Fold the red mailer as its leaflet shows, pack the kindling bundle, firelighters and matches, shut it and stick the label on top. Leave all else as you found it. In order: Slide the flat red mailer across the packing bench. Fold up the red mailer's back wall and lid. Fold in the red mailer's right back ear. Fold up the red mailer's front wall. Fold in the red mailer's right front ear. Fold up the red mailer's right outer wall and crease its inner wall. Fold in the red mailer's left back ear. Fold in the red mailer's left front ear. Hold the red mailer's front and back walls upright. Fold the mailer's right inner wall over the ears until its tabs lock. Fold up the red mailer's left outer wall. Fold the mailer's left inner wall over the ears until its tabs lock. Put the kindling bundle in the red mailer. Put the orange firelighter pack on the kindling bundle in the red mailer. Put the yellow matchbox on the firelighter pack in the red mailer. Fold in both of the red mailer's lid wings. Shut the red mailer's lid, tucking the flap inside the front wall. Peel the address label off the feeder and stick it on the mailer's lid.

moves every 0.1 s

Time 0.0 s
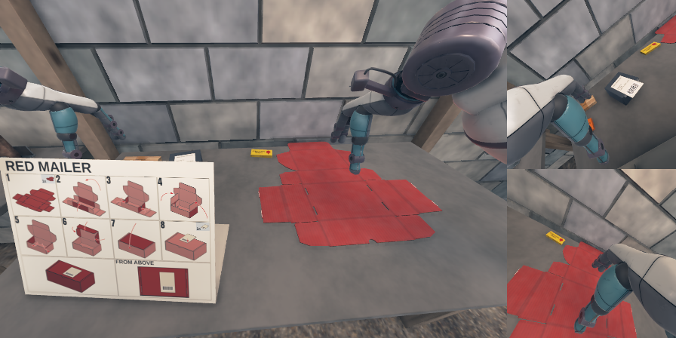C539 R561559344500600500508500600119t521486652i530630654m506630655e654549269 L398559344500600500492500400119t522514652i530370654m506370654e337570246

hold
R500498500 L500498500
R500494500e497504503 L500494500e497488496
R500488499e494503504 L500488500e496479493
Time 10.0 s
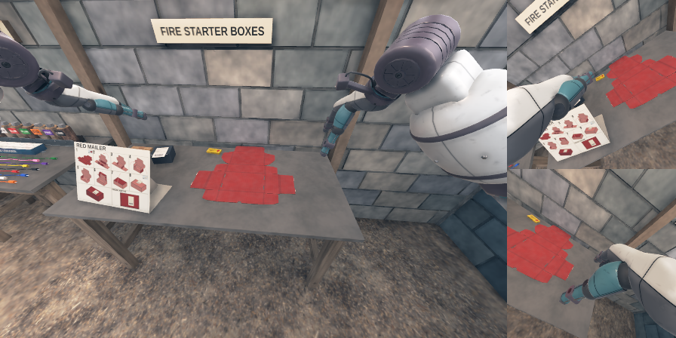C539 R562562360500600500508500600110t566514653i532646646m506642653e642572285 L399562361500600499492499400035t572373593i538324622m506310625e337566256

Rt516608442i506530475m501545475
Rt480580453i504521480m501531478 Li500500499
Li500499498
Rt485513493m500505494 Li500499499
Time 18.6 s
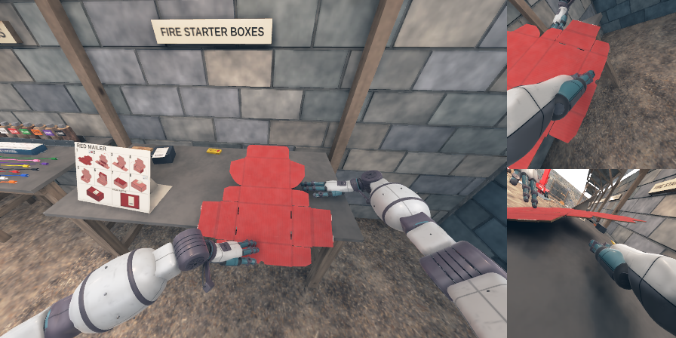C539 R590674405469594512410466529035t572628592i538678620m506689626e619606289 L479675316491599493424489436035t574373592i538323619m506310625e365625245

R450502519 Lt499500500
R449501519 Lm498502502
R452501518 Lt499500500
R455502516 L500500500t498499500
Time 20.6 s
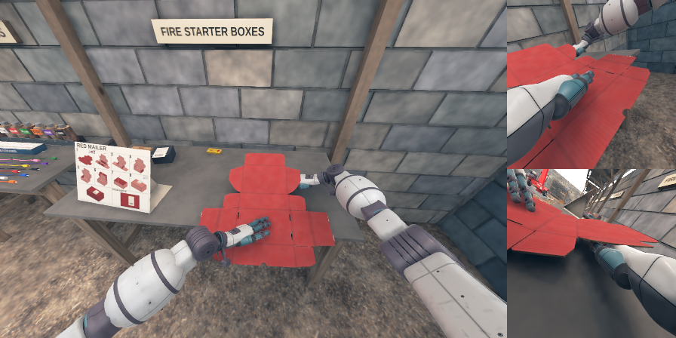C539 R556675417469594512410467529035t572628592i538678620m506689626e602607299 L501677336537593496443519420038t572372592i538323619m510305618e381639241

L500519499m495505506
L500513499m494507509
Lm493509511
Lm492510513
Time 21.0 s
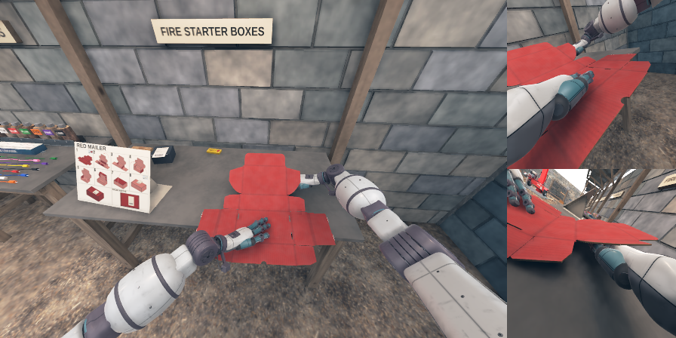C539 R556675417469594512410467529035t572628592i538678620m506689626e602607299 L501680336538592498443522421040t572372592i538322618m510302614e381640239

R500499500 Li499501502m492511515
R497489498501497499500 Lm492512516
R494476494503493497500 Li500501501m492514517
R492466492505491496500t500501499 Li500501501m492513517
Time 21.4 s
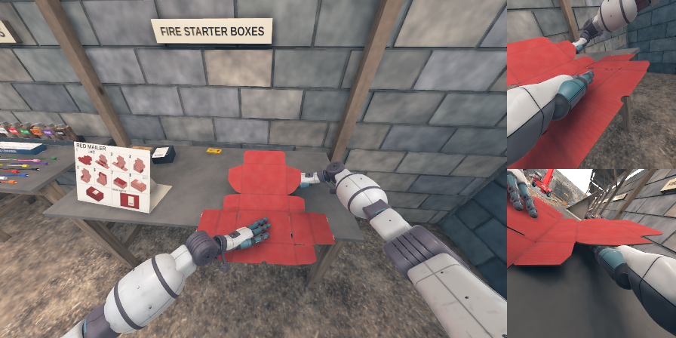C539 R555670416470595513408468523035t572628592i538678620m506689626e604606298 L501680336538592498443522421039t572372592i537322619m508303616e380640239

R493466489505491496500 Li500501501m492515518
R493467487503493496500 L499508498494500503500m492518520
R493469485501495495500t501500499e523490492 Li501500499m492521522
R491473480499496495500t502500499 Li501499498m492522522
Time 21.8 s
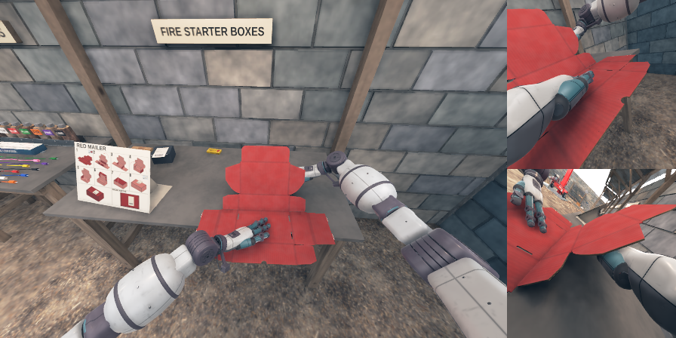C539 R552656411476596516404474512035t571628592i538678620m506689626e613603295 L501679336539592499443523421037t572372592i537325622m507305619e380640239

R490477475497497495500t502500499 L499510498m492522522
R490482471496497495500 Li501498496
R490485470495498495500t503499499 Li501497495m493522522
R489490469494499494500t501500499 Li501497494m493523522
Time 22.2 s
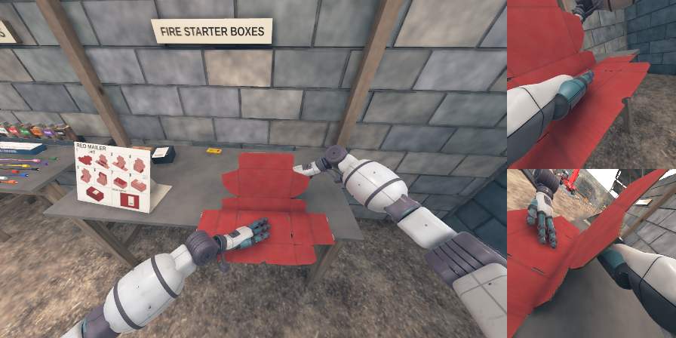C539 R549648400483598512402482510035t572628592i538678620m506689626e622600290 L501679336539592499443524421035t572372592i537326624m506306621e380640239

R489493469493500494500t502499499e515492492 Li501496492m493524523
R489495468493501494500e515492492 Li500496493m493525523
R489498468493502494500e513494491 Li500499499m493526524
R489501468493503494500t504499500 Li499502504m493527525
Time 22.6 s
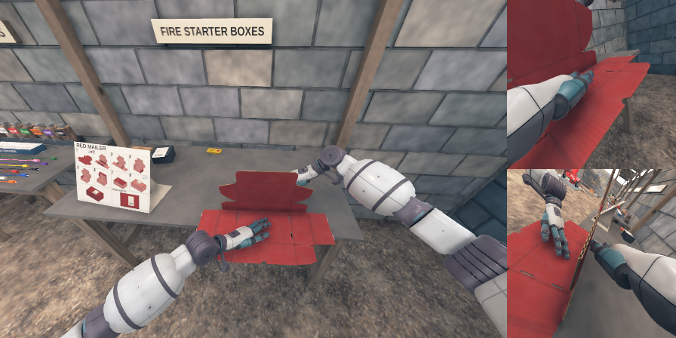C539 R545646386493600503401492513035t572628591i538678620m506689626e628597286 L501679336539592500443524421037t572372592i538321616m506307622e380640239

R489503468493503495500t505498500 Li499502504m493527525
R490507468492504494500t504499501 Li500501501m493528525
R491509468492505494500t501500501 Lm493529525
R494510468492505494500t501500501
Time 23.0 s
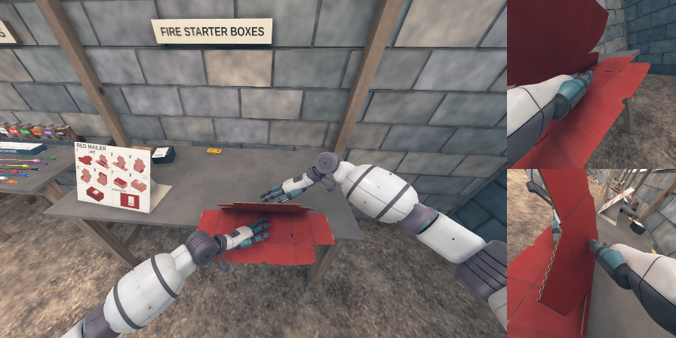C539 R541648370503600491402504520036t575627591i538678620m506689626e632597283 L501678336539592500443524422036t572372592i538323620m506308623e380640239

R496512468492506494500t499500501 Li500499500m493530525
R494513469491508494500t500500501e506499494 Lm493530525
R492513470490509493500t501499500
R491512473489510493500
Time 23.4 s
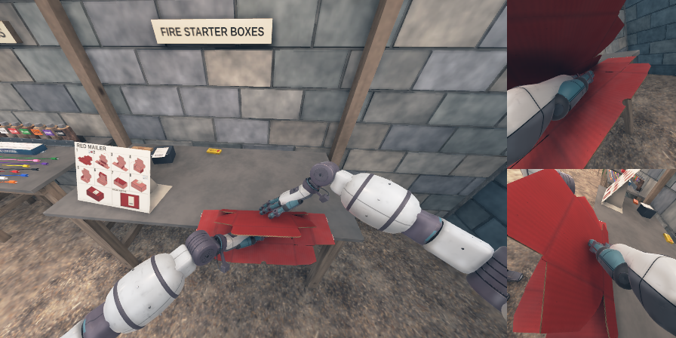C539 R539653355510597478406517530036t575627592i536678619m506689626e634597280 L501678337540592500443525422036t572372592i538322619m506310624e380640239

R490513475488511494500t498501500 Lm494530525
R493512482490508495500i504497503
R496511490
Ri505496504m501497504 Lm495529524
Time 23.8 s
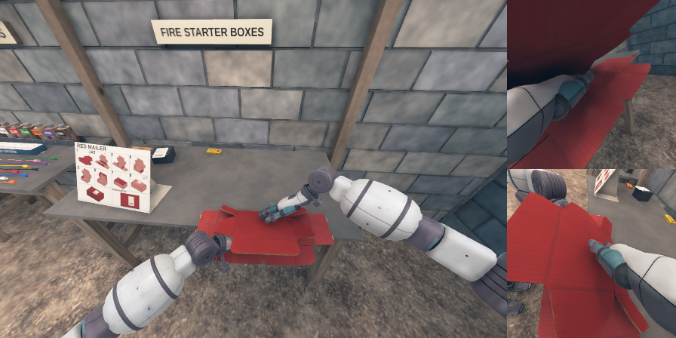C539 R537655349508594467412522541038t574628592i534680616m505693622e635599278 L501678337540592501443525421035t572372592i538322620m505310625e380640239

Rt501500500i506495505
R498508497496496494500i507495505m502495506
Rt499501500i507496505m502495507
Ri507496505m502494507
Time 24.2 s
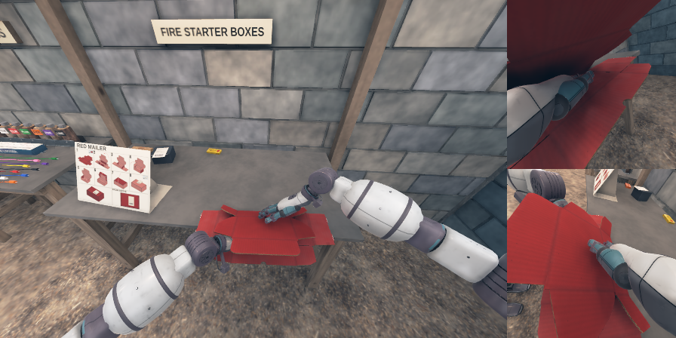C539 R537655348507594467412522543039t575627592i535680615m506693622e636599277 L501678337540592501443525422035t572372592i538322620m506310625e380640238

R497508497496496495500t499500500i507495506 Lm495529525
R497509497t498501500i507495506m501493508
Rt499500500i508495506
R498509496495495494500i508494507m501493508 Lm495529524
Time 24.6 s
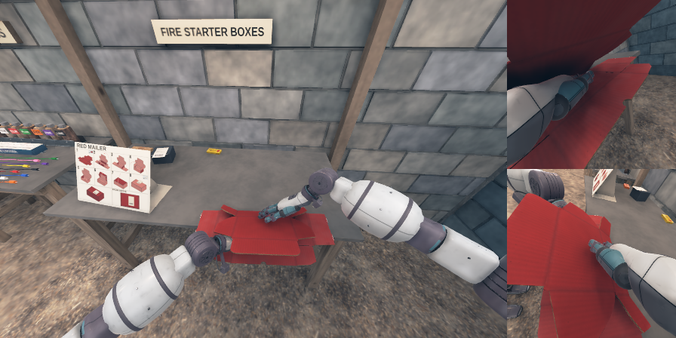C539 R536655348506594467412521544037t573628592i536679616m507692623e636599277 L501678337540592501444526421035t572372592i538322620m506310626e380640238

Ri507493508m501492508 Lm495528523
Ri507493508
Ri507493508m500492509
Ri508493508m500492509 Lm495528523
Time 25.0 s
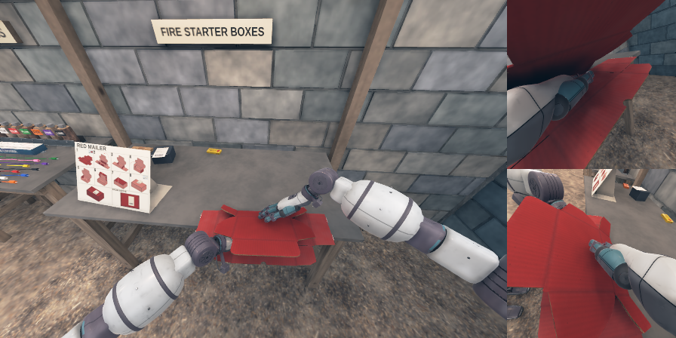C539 R536655348506594467413521544036t572628592i537679618m507691624e636599277 L501678337540592501444526421035t572372592i538322620m506311626e380640238

R498510495495495493500i508492508
Ri508493508m500491510
Ri508493507
Lm495528522
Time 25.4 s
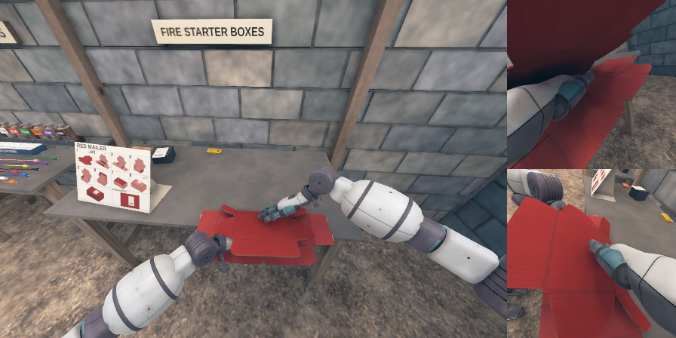C539 R536654348505594466413521545036t572628592i537678619m507691624e636599277 L501678337540592501444526421035t572372592i538322620m506311626e380640238

hold
Rm499491510
R500510496496494493500i507492507 Lm494527522
R503505507500490496500
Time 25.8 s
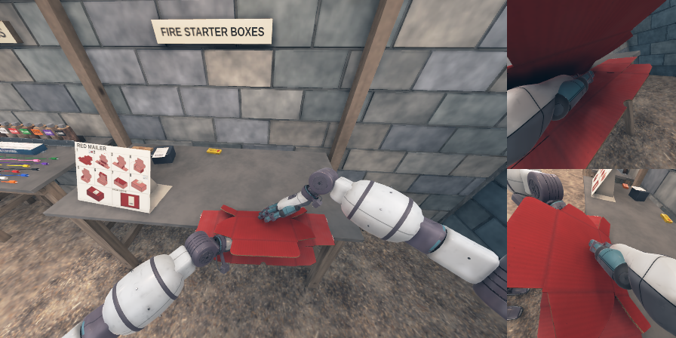C539 R536654348506594467412520544035t572628592i538677619m507690626e636599277 L501678337540592501444526421035t572372592i538322620m507311627e380640238

R508499521506484499500m498490510
R511492532510481501500i505493507m498492508 Lm494526521
R511487537512482503500i503495505m499495505
R509486540512486505500i502497503m500506494e493493513
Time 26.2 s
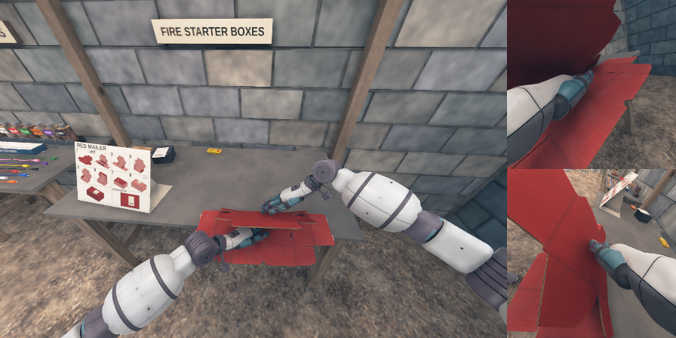C539 R540650362505599485404509525027t572628592i545671625m505680636e634598280 L501678337540592501444526422035t572372592i538322620m507312627e380640238

R507487541511490506500i501500501m501508491e492494513
R508489541509492506500t499501500i495504497m501508491 Lm494525521
R511494541508494507500i493506494
R513498541509496507500t500501500i493505494
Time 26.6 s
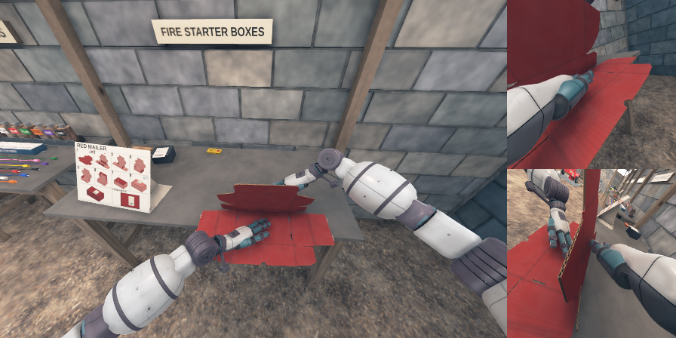C539 R543646380495600498401496515033t572628591i540675622m506689626e630597285 L501678337540592501444526421035t572372592i538322620m507311626e380640238

R513500541509496507500 Lm493524521
R512503537508497506500t501499500i498502498
R510506532506499505500t500500501
R509508527505500504500
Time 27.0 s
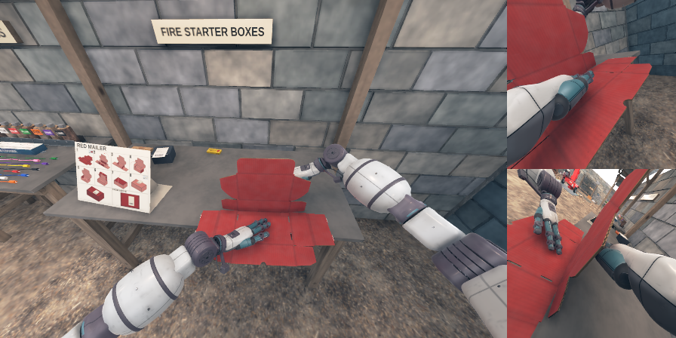C539 R547646393487599507402486511035t572628591i537677619m506689626e624599289 L501678336540592501444526421035t572372592i538322620m507311626e380640238

R508509524504500504500t500500501e491502507
R508509521504500504500e492501507 Lm493524521
R506510519503501504500
R505510518503501503500t502500499
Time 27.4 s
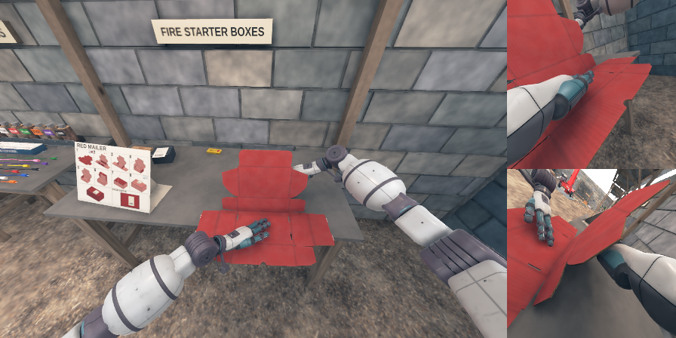C539 R550650404480597512403478510035t573628592i537678619m506689626e620600292 L501678336540592501444526421035t572372592i538322620m507311626e380640238

R506512517503501502500t501500499 Lm493524520
R509513516502501502500t499501500
R513514514500502501500
R525514508496502495500t499500500
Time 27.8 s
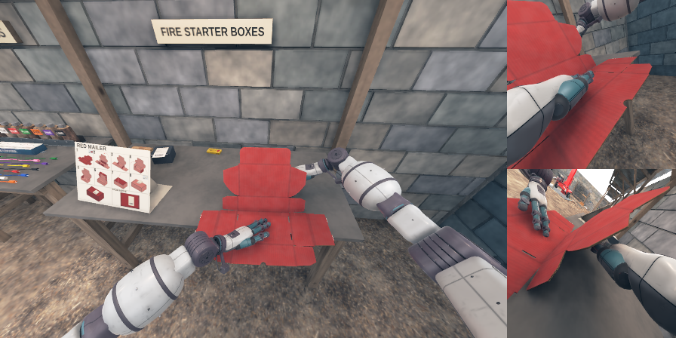C539 R554655409478597513403476512035t573628592i537678619m506689626e615602295 L501678336540592501444526422035t572372592i538322620m507311626e380640238

R538512501491502489500t501500500
R548511497487503485500t499500500 Lm493523520
R549513495486503484500e501476514 Lm493523519
R542514488486503484500e504480509
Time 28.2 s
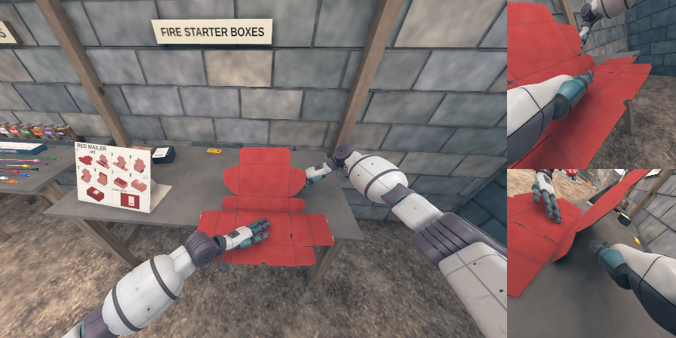C539 R575660407499600497401500517035t572628592i537678619m506689626e615594299 L501678337540592501444526421035t572372592i538322620m507311626e380640238

R532513479486503485500
R515512471489503488500 Lm492522519
R501508469493503492500
R495505478
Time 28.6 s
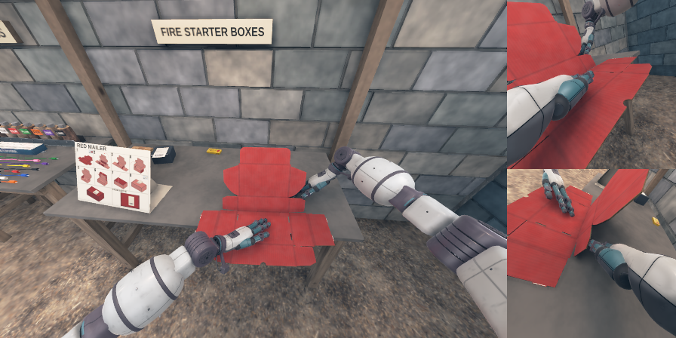C539 R581663394514598483404517520035t572628592i537678619m506689626e622592296 L501678336540592501444526422035t572372592i538322620m506311626e380640238

R497503491
R499502500499500500500t499501500
hold
Rt501500500
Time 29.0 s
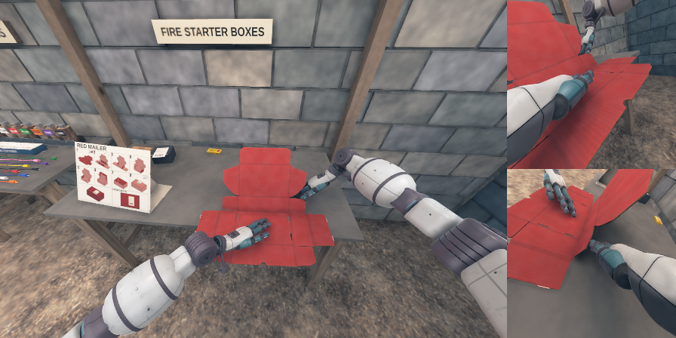C539 R580663393514597483404518521034t572629592i537678619m506689626e623593294 L501678336540592501443526422035t572372592i538322620m506311626e380640238

R500501501 Lm493522520
Rt502499500
Rt502499500
R500502502
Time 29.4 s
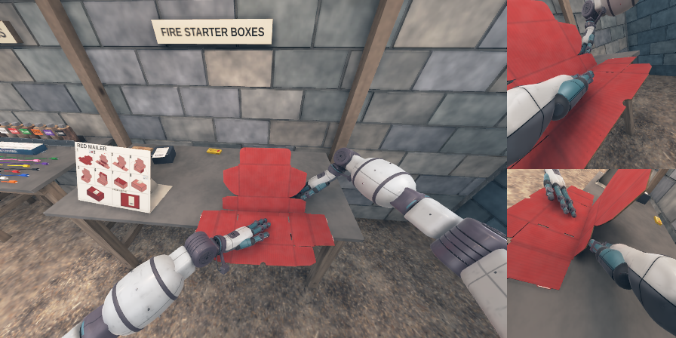C539 R580663393514597483404518521035t573628592i537678619m506689626e623593295 L501678336540592501444526422035t572372592i538322620m506310626e380640238

R500503503t501500500
Rt499500500
hold
Rt501500500
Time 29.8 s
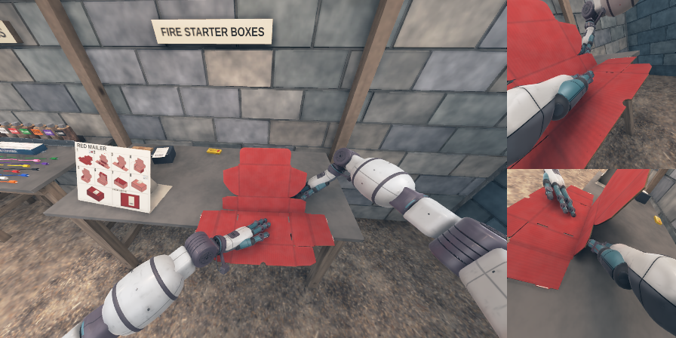C539 R580664394514597483404518521036t575627592i537678619m506689626e623593295 L501678336540592501444526422035t572372592i538322620m506310626e380640238

hold
R502502498t498501500 Lm494523520
R505502486
R510502476t498501500
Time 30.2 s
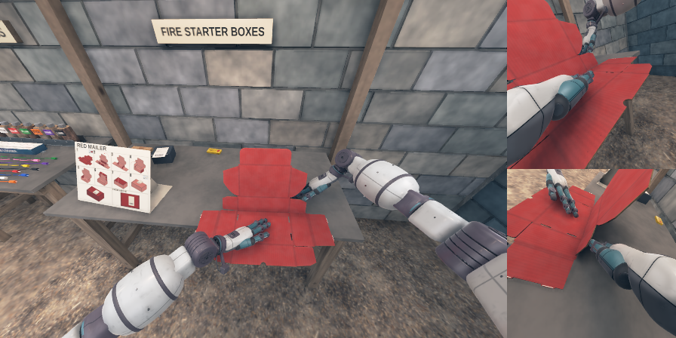C539 R582664390515597483404518520035t572628592i537678619m506689626e625593292 L501678336540592501444526422035t572372592i538322620m507311626e380640238

R514502472e527500475
R516500473
R514501473t501499500 Lm493522519
R509501473499501501500t501499500
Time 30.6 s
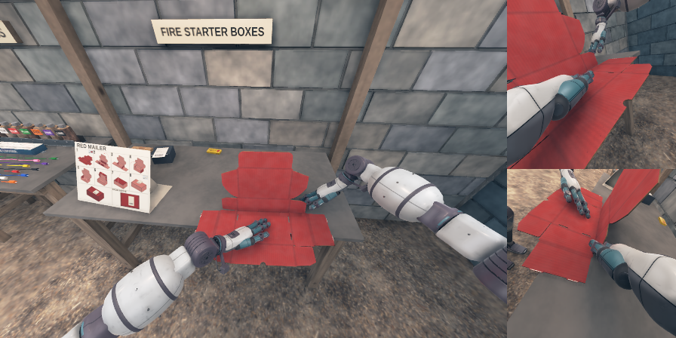C539 R588663378514598483404518521035t572628592i537678619m506689626e636593282 L501678336540592501444526421035t572372592i538322620m507311626e380640238

R501499472499502500500
R494497472500503500500
R488495474500503500500i501500501
R482494477499503501500
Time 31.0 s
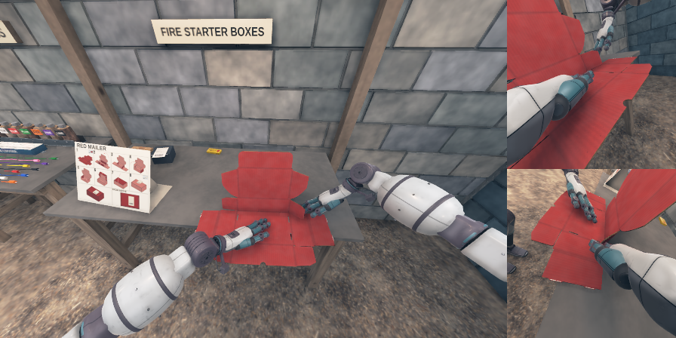C539 R585661366514598483405518525035t573628592i536677620m506689626e644593271 L501678336540592501444526421035t572372592i538322620m506311626e380640238

R477495480499503501500i502499500e508497490
R475496484499503501500i503501498
R473496487500505501500i503502497
R471498488500507501500i503501498
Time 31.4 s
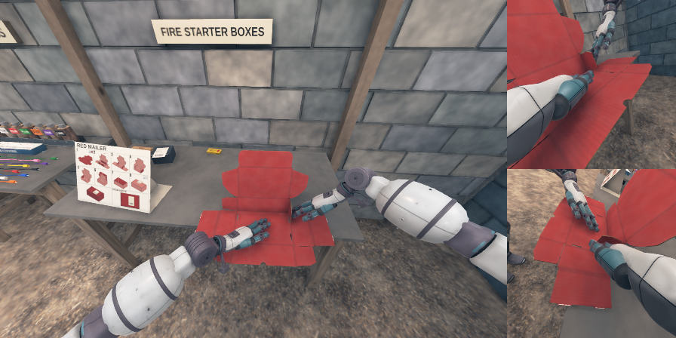C539 R574659359512598482407518532035t573628592i539678618m505688627e647592267 L501678336540592501444526421035t572372592i538322620m507311626e380640238

R470500491499507501500i501500500
R469502495499507501500i499499501
R470504503500507500500m501502498 Lm493522519
R476506507500507500500
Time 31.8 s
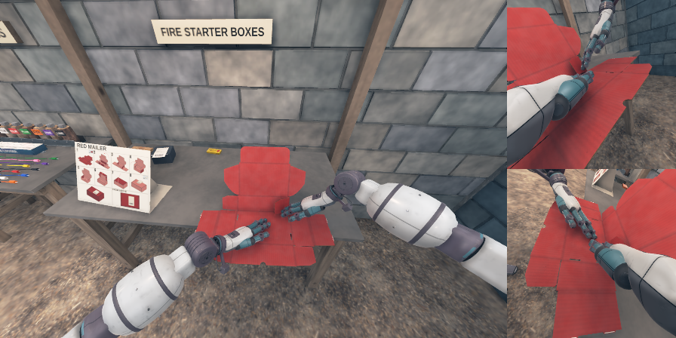C539 R561660357510598480411518542035t573628592i538677619m507688627e645595268 L501678336540592501444526421035t572372592i538322620m506310626e380640238

R486504506m500502498
Rm500502498
hold
Rm499502498
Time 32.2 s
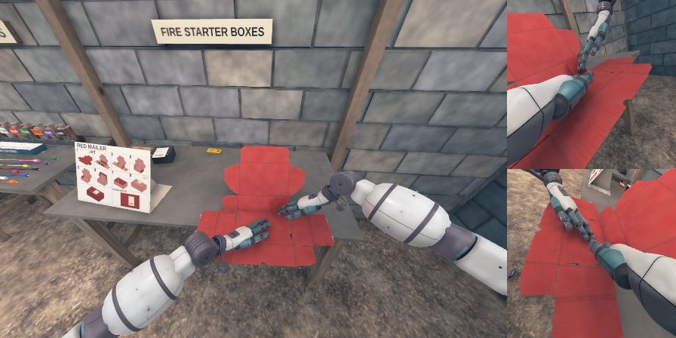C539 R559660358509598480412518544036t573628592i538677619m507690625e644596269 L501678336540592501444526422035t572372592i538322620m506311626e380640238

Rm499501499
Lm493521519
hold
R503501501m499500500
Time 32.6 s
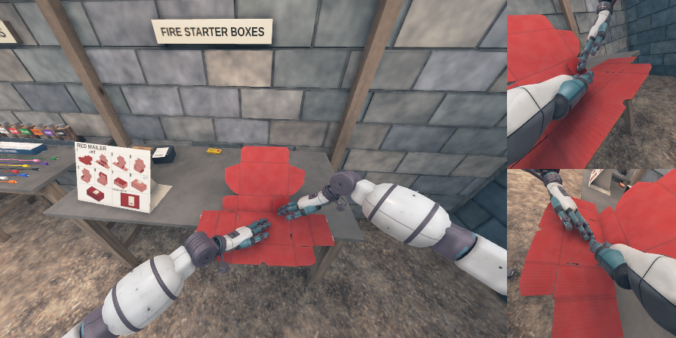C539 R559660358509598480412517544036t573628592i538677619m507691625e644596269 L501678336540592501444526422035t572372592i538322620m506310625e380640238

R516499498500496500500e507492496
R530497497500492500500m498500500
R538498503500490500500
R538502506499490500500 Lm493522520
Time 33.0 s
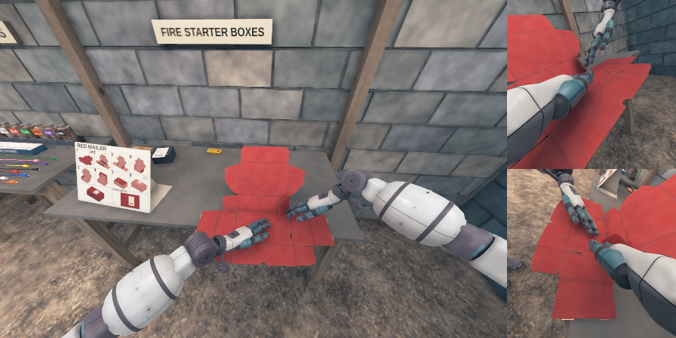C539 R571659358511598482407517533036t573628592i538677619m505691625e647593267 L501678336540592501444525421035t572372592i538322620m506310625e380640238

R534503496500496501500m500499501 Lm493522520
R529502479502504503500m501499501 L500512499
R523500461504509505500 L501503499
R516501450505512506500e534478438 L501494499m492522519
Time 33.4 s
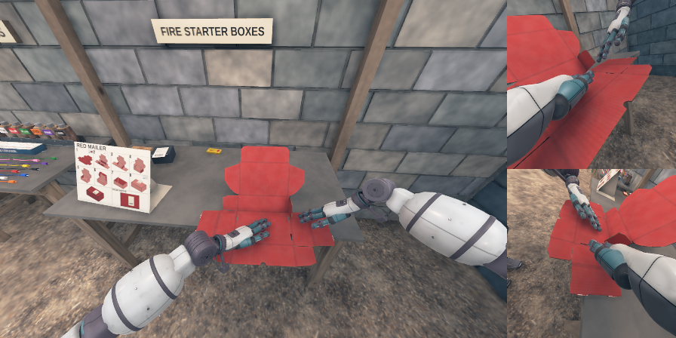C539 R583659346505599485409511540035t573628592i538677619m506690626e656589253 L501676336540592500443525421034t572372592i538322620m504313629e380640238

R500504445505512506500e530475440 L500484500491501505500
R483507445506510506500e522477448 L497478502491502505500m496519515
R471510447506508505500 L489476509487509508500m497510508e497484542
R467511450506507505500 L481475515483517510500m498502502e495474560
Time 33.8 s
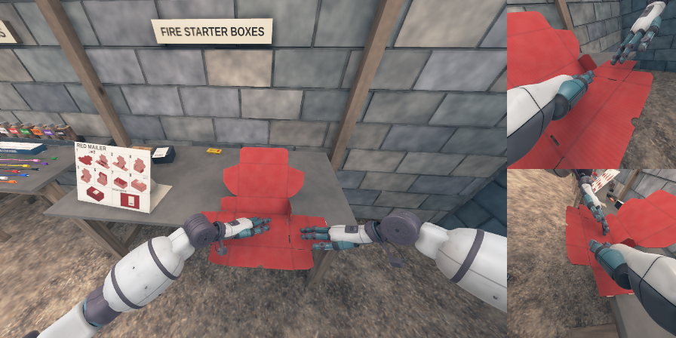C539 R575662324496600494415500553035t573628592i538677619m506690626e666580231 L498667338532594486435511425025t573372592i538322620m499330644e379636248

R465513451507506505500 L476475520482521511500m502494496e497468568
R465513451507506505500 L475475521482522511500m506485487e505469566
R466512451507506504500 L476476519482522511500m507483485
R467511453506505504500 L478478517483521510500m505487487
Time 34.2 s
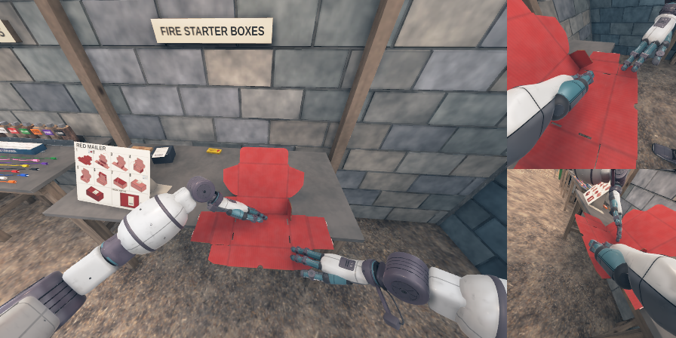C539 R560667303490599505421489560035t573628592i538677619m506690626e669576219 L486657344508590456415483450034t573372592i538322620m505314630e380624274

R470509459505504504500 L479484516484520510500
R476508466505504503500 L480493515486518509500
R484505478504503502500 L485505511490513507500
L492517504495506503500
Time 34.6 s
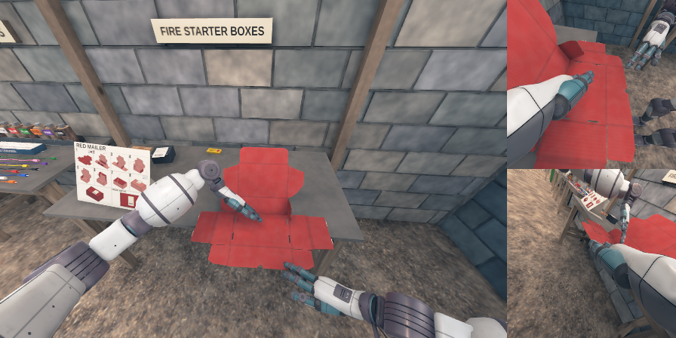C539 R551670291487598512425482563035t573628592i538677619m506690626e668580210 L478655348488581442409468474035t572372592i538322620m506311626e387617290

R499501499500500501500 L495522499498502501500
L495521497
L495520498
L496521501m495503504
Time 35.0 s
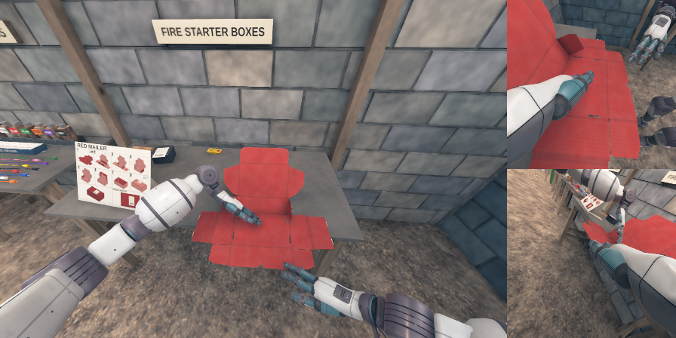C539 R552670291486598511425482563035t573628592i538677619m506690626e668580211 L477662349492582444408472473037t572372592i538322620m515306620e387619288

L498518507m494504505
L500514515m487505506
L501511512m482505507
L501509501m478504507
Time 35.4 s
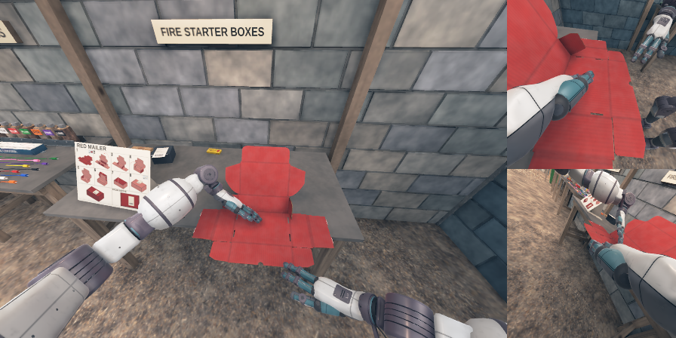C539 R551670291486598511425482563035t573628592i538677619m506690626e668580211 L476663353493583444407475474037t572372592i538322620m521307619e389619289

L499509494m477504507
L499509495m476507509
Lm477510512
Lm477510512
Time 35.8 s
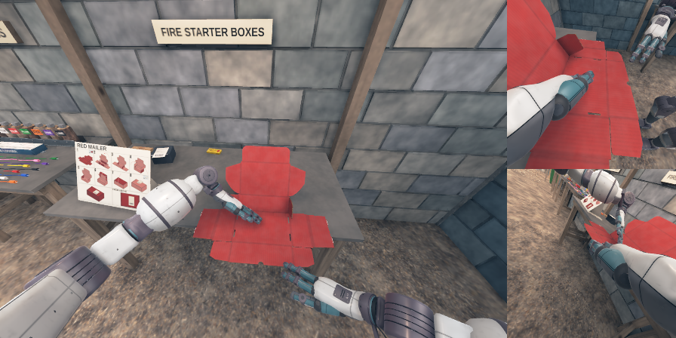C539 R552670291486598511425482563035t573628592i538677619m506690626e668580211 L477663352494583445406476474038t572372592i538322620m514305618e388620288

Lm478511513
R494509499 L498511500m477512513
R486522495501501500500 L498513500m479515516
R480532493501502501500 L498515500m479517517
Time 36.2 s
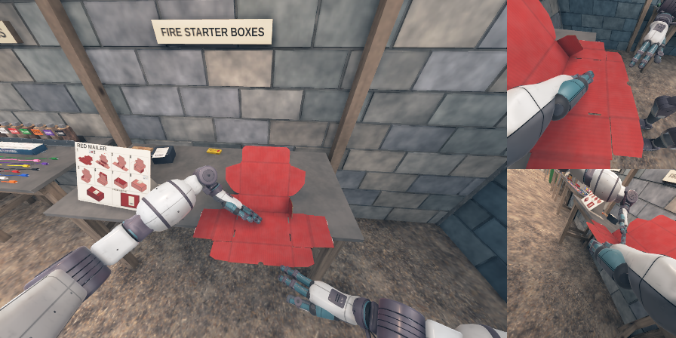C539 R548676290486598512425481564035t573628592i538677619m506690626e666585210 L477663352494584446406477475038t572372592i538322620m514305619e388620288

R477535492501502502500 L497516499m478517518
R477530502501502501500 Lm477517517
R479520517501502501500 Lm477518518
R485504524500501500500 Lm476520519
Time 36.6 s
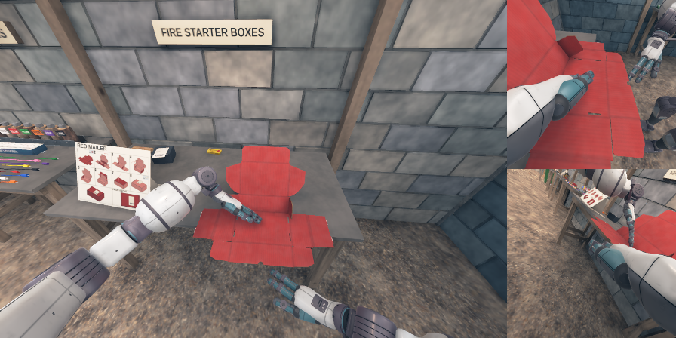C539 R538687292484598514428479566035t573628592i538677619m506690626e658603208 L477664352496584446406479474038t572372592i538322620m513306620e388620288

R492489520498500499500 L497514500m475520519
R496477512497500498500 Lm475521520
R499472506496501498500 Lm474522520
R500470505494501498500 Lm473523521
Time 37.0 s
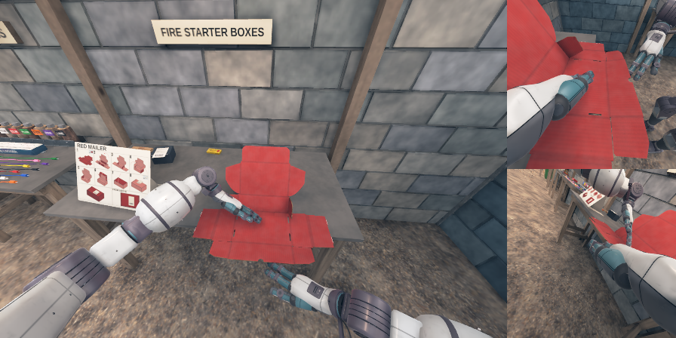C539 R537677296488599509427485567034t573628592i538677619m508687629e658603215 L477664353496584446405480475037t572372592i538322620m512307621e388621288

R500470507493501498500 Lm473524521
R500469511493501497500m498504495 Lm472526522
R500470514493502497500 Lm472527522
R500472517493502497500m497506493 Lm471528522
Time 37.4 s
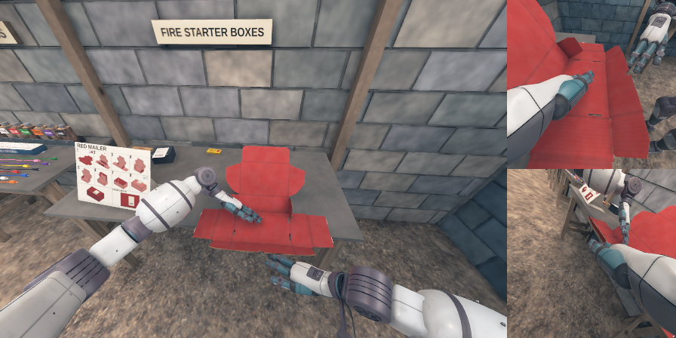C539 R537665299493600499428496569034t573628592i538677619m507687629e658600223 L477664353496585447405480475037t572372592i538322620m511308622e388621288

R500473519492502496500m497506493 Lm471528522
R499475523491502496500m497506493 Lm470529522
R499477525491502495500 Lm470530522
R499481528490502494500m498505494e488505540 Lm469530523
